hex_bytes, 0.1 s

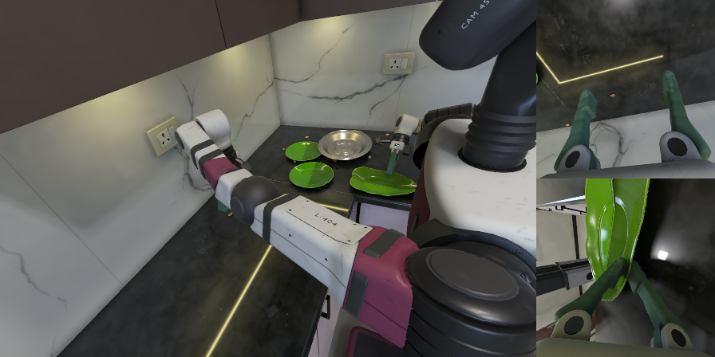R 398 615 793, -43 70 -56, 42 71 56, 2. L -162 417 526, 0 100 0, -45 0 -89, 100. Camera 642, -9 58 81, 99 15 0

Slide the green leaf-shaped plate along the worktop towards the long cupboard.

8007F781B81A824842FF0800800800800800800000
